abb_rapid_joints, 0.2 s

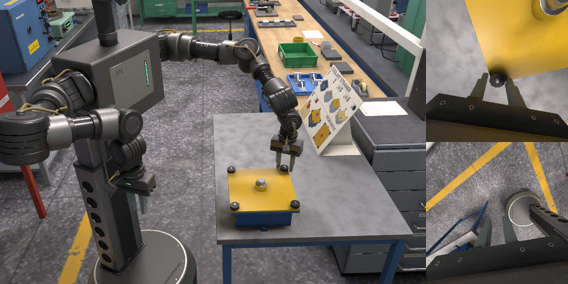R joints 114 54 -116 137 -76 4 71, 379 -337 1072, 0 0 -100, -99 -16 0, 23. L joints 94 8 -127 56 -61 22 -126, 652 186 962, 0 0 -100, -100 -2 0, 39. Torso joints 842. Base. Camera 968 -945 1814, -41 74 -54, 88 47 -3
T_ROB_R: MoveAbsJ [113.5,54.4,-116.0,136.8,-75.6,4.5,70.9], vmax, fine, tool0;
T_ROB_R: g_MoveTo 23.2;
T_ROB_L: MoveAbsJ [93.9,8.0,-126.5,56.4,-60.5,22.4,-125.8], vmax, fine, tool0;
T_ROB_L: g_MoveTo 38.8;
Set_torso [842.2];
Set_base [0.0,0.0,0.0];

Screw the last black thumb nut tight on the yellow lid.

T_ROB_R: MoveAbsJ [113.5,54.5,-116.0,136.8,-75.6,4.5,70.8], vmax, fine, tool0;
T_ROB_L: MoveAbsJ [91.2,8.8,-118.4,53.5,-67.1,17.2,-98.5], vmax, fine, tool0;
T_ROB_L: g_MoveTo 44.9;
